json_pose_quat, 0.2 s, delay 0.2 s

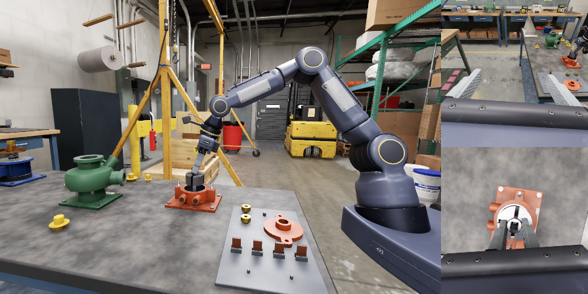R 556 -442 952, 34 -9 -94, -25 -97 0, 23. L 274 298 1201, 84 -48 -24, -51 -86 -7, 110. Base. Camera 682 234 1145, -30 -94 -17, -95 30 2
{"right": {"position": [0.556, -0.442, 0.952], "rotation": [0.024, 0.976, -0.124, 0.175], "gripper": 0.023}, "left": {"position": [0.274, 0.298, 1.201], "rotation": [0.135, 0.753, -0.232, 0.600], "gripper": 0.110}, "base": [0.000, 0.000, 0.000]}

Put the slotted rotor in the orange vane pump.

{"right": {"position": [0.556, -0.442, 0.918], "rotation": [0.023, 0.976, -0.124, 0.176], "gripper": 0.000}, "left": {"rotation": [0.135, 0.753, -0.231, 0.601]}}
